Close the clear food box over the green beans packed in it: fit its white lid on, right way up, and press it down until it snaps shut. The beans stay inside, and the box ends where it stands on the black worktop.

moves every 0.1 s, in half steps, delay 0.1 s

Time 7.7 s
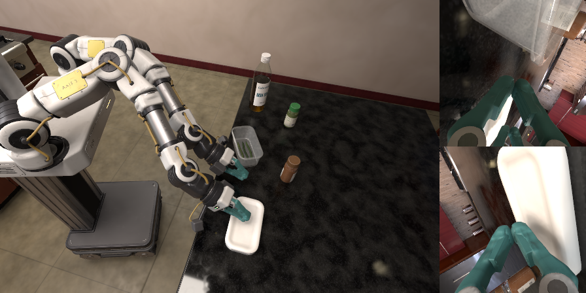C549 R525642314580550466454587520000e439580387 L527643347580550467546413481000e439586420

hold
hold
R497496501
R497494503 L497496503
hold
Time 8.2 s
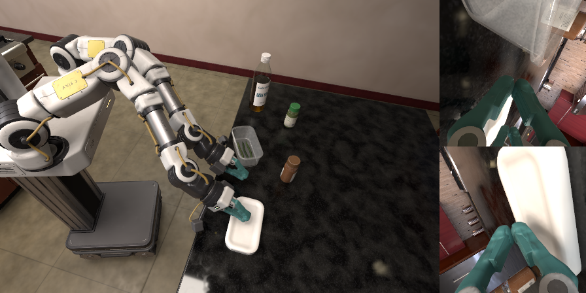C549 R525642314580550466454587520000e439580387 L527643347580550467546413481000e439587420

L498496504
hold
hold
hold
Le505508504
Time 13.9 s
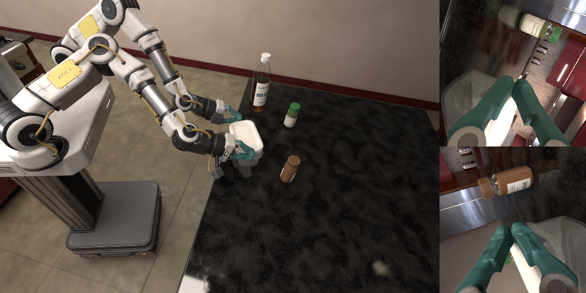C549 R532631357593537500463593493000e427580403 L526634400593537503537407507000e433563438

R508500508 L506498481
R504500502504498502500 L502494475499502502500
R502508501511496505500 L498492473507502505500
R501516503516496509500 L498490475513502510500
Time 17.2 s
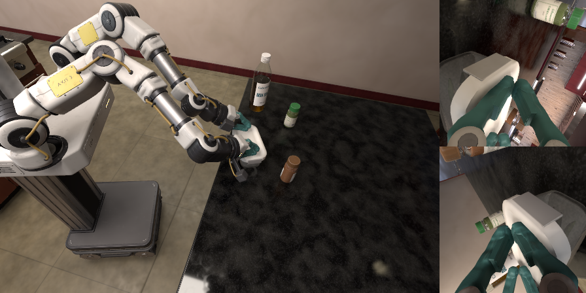C549 R535634366578549539456587478000e437577388 L532634391587549504549413502000e434568430

R498520499 L498522504
R498496499 L498496504
R498470499 L498472506
R497466501 L498466506
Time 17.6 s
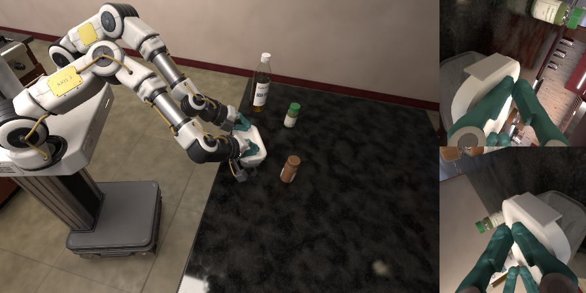C549 R535634366578550539456587478000e437577388 L532634390587550504550413502000e434568430

R495474502
hold
hold
hold
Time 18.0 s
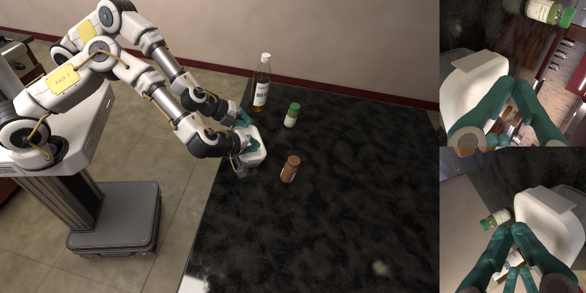C549 R535630366577550539455586478000e435574388 L532630391586551505551414502000e432565431

hold
R491468492500498500540 L489468506500500500540
R481440479500498500540 L475440513500500500540
R464426456500500500540e483464488 L452426525500500500540
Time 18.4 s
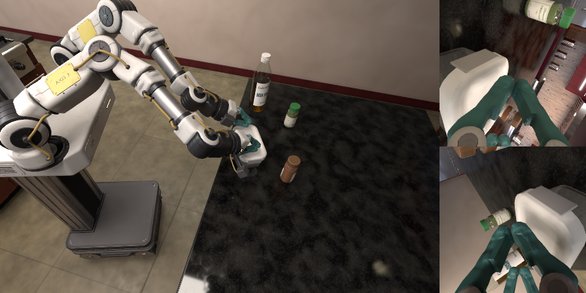C549 R535628365577550539455586478000e435573388 L531628391586551505551414502000e432564431

R452432438500500500540e485466485 L432432536500500500540
R450446433500500500540 L429446539500500500540
R455464442500500500540 L439462535500500500532
R474482465500500500540 L465482522
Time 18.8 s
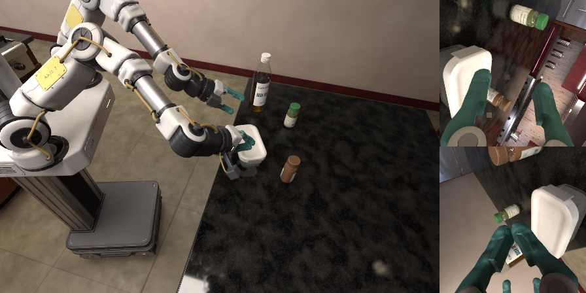C549 R526614354577550539455586478004e431565385 L519614397586550504550414502055e420550437

R490494487500500500540
R499498497500500500528 L498500504500498500500
R499498502
hold
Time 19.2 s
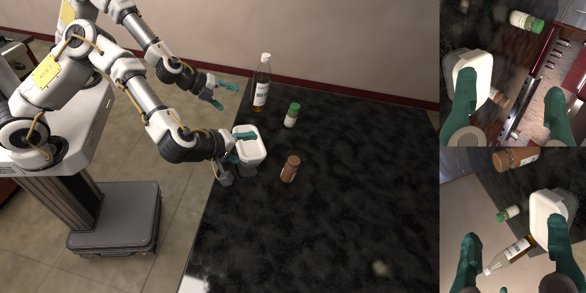C549 R523612349577550539455586478072e431563383 L515612400586551504551414502072e416547438

hold
hold
hold
hold
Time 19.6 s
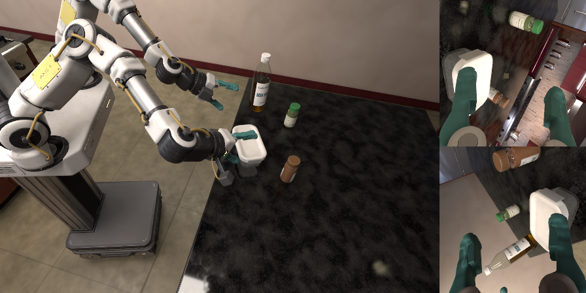C549 R523612349577550539455586478072e430563383 L515612400586550505550414502072e415547438

hold
hold
hold
hold
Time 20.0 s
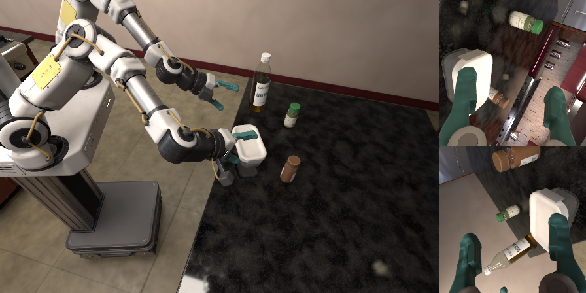C549 R523612349577550539455586478072e430563383 L515612400586550505550414502072e415547438

hold
hold
hold
hold
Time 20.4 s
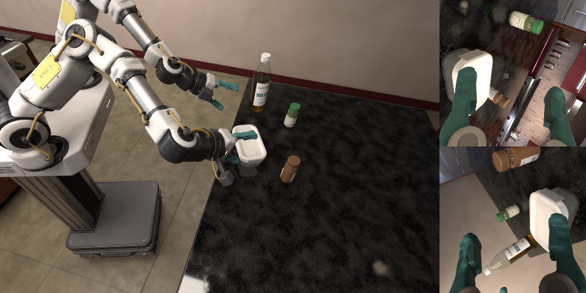C549 R523612349577550539455586478072e430563383 L515612400586550505550414502072e415547438

done
